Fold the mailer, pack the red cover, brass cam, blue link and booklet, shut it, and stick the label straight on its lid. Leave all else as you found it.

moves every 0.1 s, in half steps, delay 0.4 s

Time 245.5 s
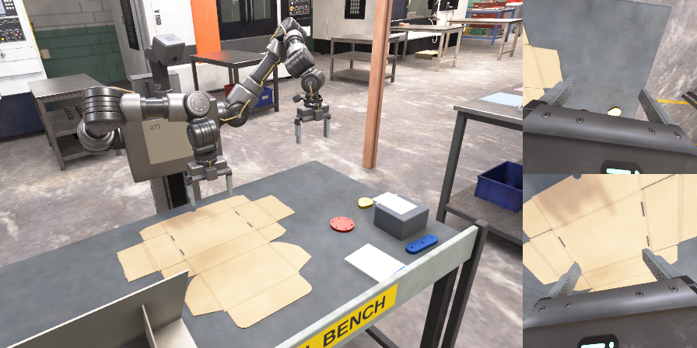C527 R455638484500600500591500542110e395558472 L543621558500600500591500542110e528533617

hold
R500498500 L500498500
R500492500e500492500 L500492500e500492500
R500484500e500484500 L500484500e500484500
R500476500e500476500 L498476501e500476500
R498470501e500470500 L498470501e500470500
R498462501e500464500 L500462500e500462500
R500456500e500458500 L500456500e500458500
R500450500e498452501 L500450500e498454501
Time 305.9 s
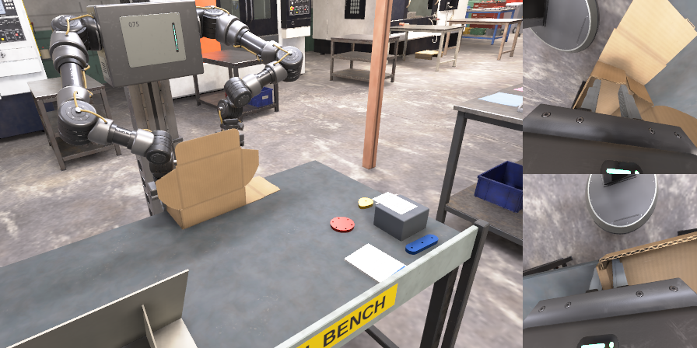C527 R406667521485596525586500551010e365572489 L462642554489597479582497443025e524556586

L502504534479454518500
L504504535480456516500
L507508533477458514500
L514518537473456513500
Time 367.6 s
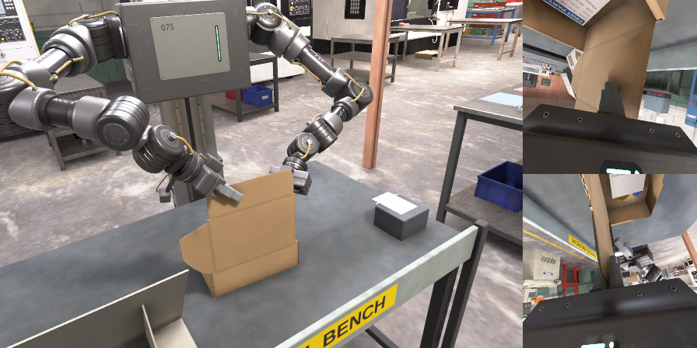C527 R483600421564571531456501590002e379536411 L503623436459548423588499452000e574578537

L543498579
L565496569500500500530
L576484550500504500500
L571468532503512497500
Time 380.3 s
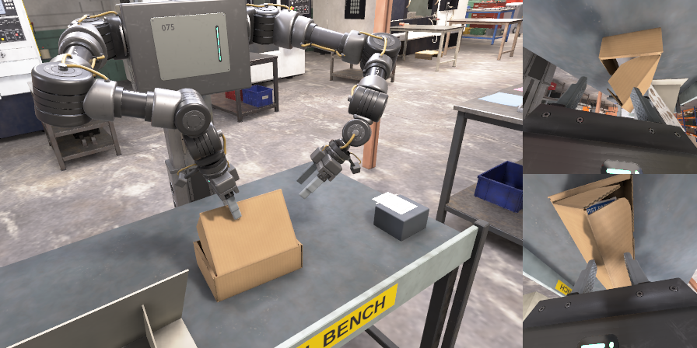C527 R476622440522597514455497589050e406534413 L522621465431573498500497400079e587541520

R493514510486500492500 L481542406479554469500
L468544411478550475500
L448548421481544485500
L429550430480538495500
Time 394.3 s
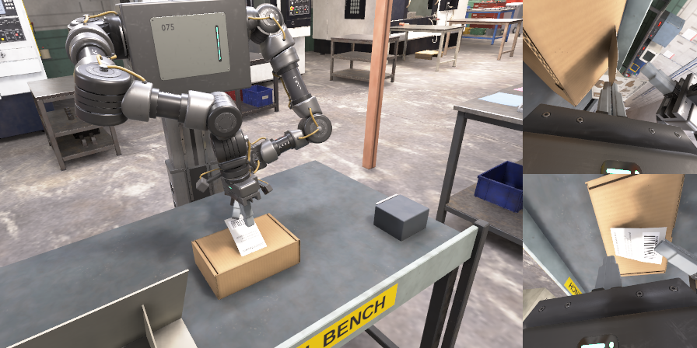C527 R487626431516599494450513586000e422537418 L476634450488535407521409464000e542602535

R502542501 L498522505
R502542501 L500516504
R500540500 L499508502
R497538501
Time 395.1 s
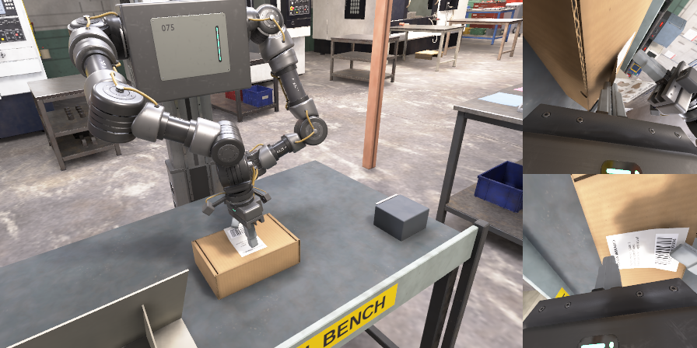C527 R488644431516598494450514585000e424547422 L474644452488534407521409464000e538604538

L502500505
L504490524
L503482546e508500526
L491492553e495506531
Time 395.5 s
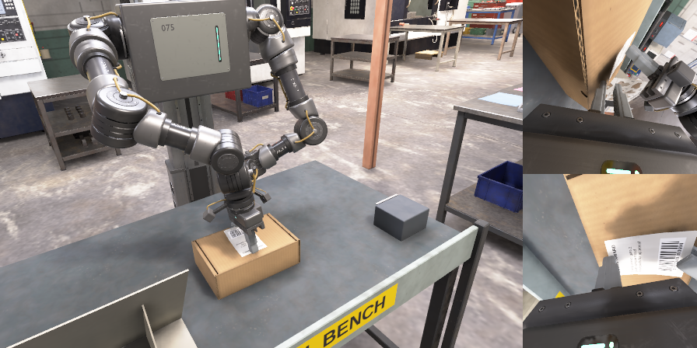C527 R489648431516598493450514585000e425550424 L474644452488534407521409464014e538604538

L477512551e477514531
L460536544e456522528
L456552533e446522522
L468560516e454516510
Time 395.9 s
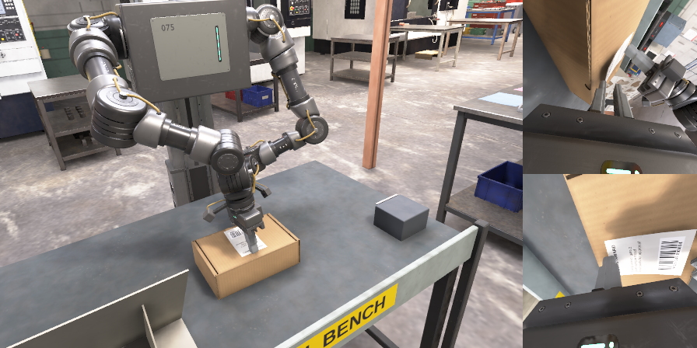C527 R489648431516598494450514585000e424550424 L475641459488535407521409464014e540604541

L490562498
L506548483
R498502504 L513526475
R490502517 L510512483
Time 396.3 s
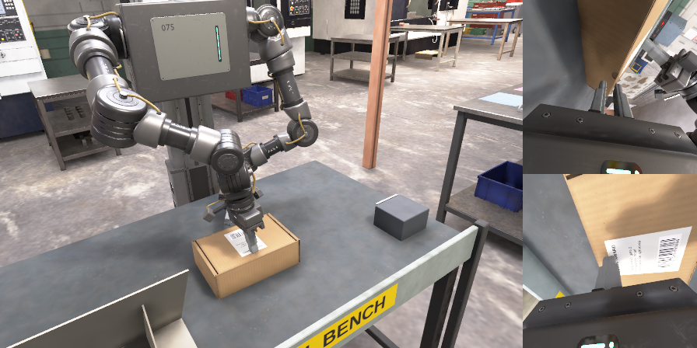C527 R488648431516598493450514585000e424550424 L468648467488534407521409464014e532608547

R481502533 L504504495
R474502543
R473502545
R476502544e494506499 L501500498
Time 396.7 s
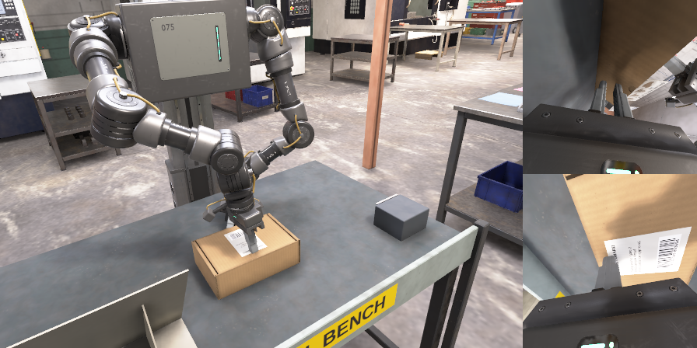C527 R488648432517598493450514586000e424550424 L468659464488534407521409464014e528609546

R476502542e496504500
R476502542
R477502540
R477502540
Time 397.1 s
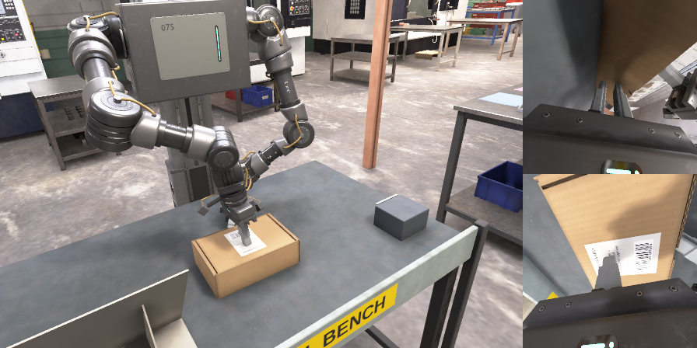C527 R483648440517598493450514585000e421552423 L468659464488534407521409464014e529609545

R478502538
R485500524
hold
hold
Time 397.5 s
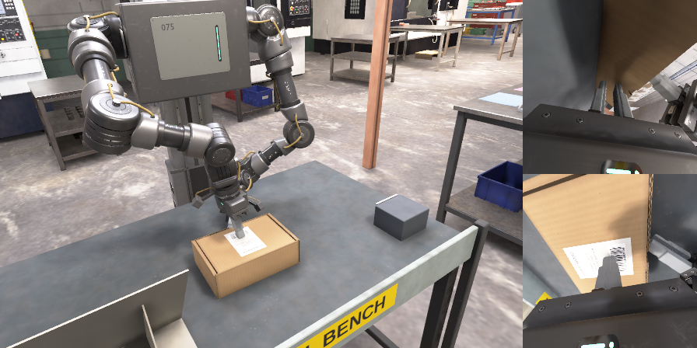C527 R478648449517598493450514585000e420553423 L468659464488534407521409464014e529609545

hold
hold
R501470498 L489482519
R494440495500500500540 L483464538502500501526
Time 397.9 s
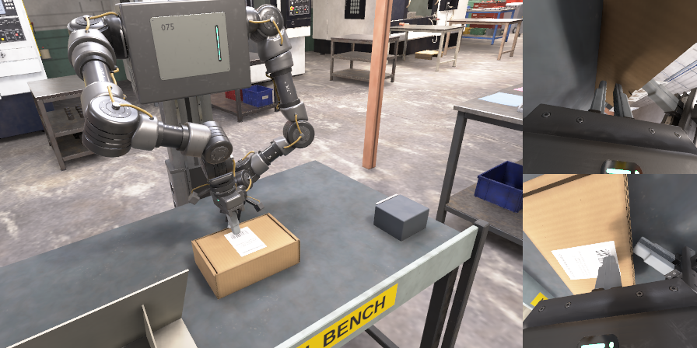C527 R475648453517598493450514585000e419555423 L468659464488534407521409464014e529609545

R473434483503500497500 L500456548503502503500
R448448474508500497500e430458460 L528454544504506506500e562482519
R424462459511498494500e395464456 L557454539507508510500e599464514
R409468448514498493500 L581454535508510512500e620446515
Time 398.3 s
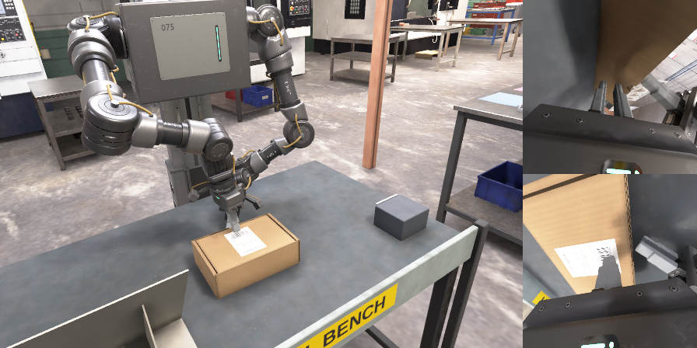C527 R476644452517598494450514585000e419553423 L467656466488535407521409464014e529609546

R404468445515498491500 L591454532509512515500
R402468449515498491500 L590452534509512515500
R402468449514500493500 L591450537509512515500
R404468450514500493500 L589452536509512515500e611394526
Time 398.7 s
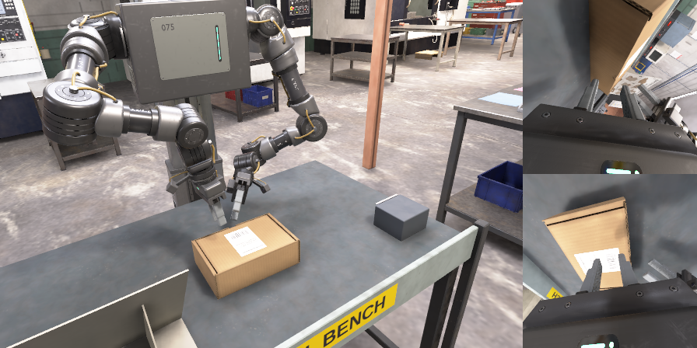C527 R463633446520598499450511586037e406544415 L475646476482538409525412459040e541605551

R404466450515500491500 L592452535509512515500e603382529
R411470453512498492500 L584456534508512512500e584386534
R444482468509498495500 L554472522505508509500
R481494489
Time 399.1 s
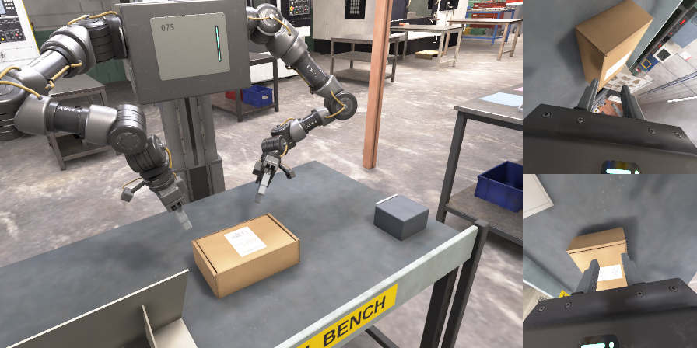C527 R442626435525596510450504586040e373538411 L494636483471542414530418450040e567588556

R498500499
hold
hold
hold
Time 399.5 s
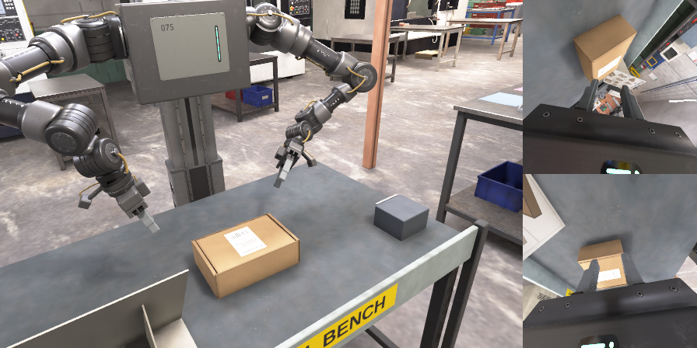C527 R427621427530594518449500586040e350533416 L508629489462543418533423445040e584567563

hold
R499502502
hold
hold
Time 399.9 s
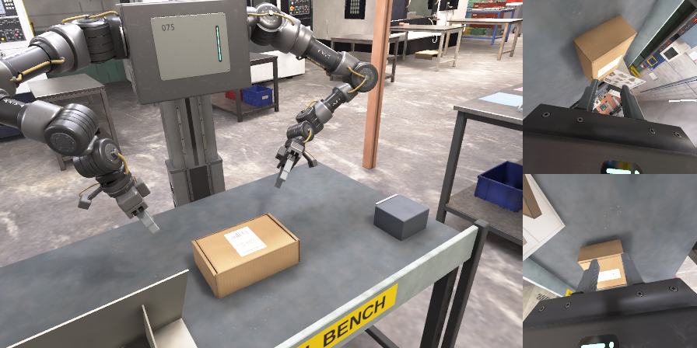C527 R427621427530594518449500586040e350532416 L508629489462543418533423445040e585566563

hold
hold
hold
hold
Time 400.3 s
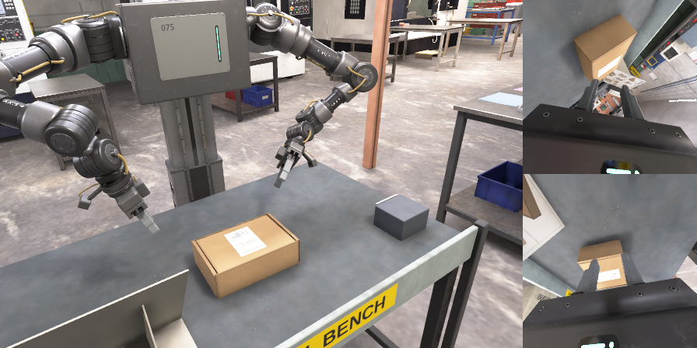C527 R427621427530594518449500586040e350533416 L508629489462543418533423445040e585566563

hold
hold
hold
hold
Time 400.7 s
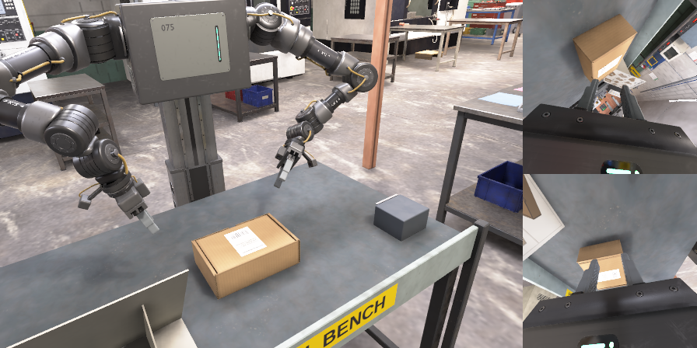C527 R427621427530594518449500586040e350533416 L508629489462543418533423445040e585566563

hold
hold
hold
hold
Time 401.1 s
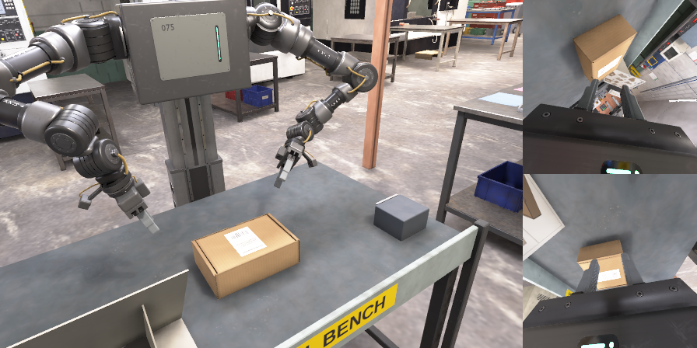C527 R427621427530594518449500586040e350533416 L508629489462543418533423445040e585566563

done
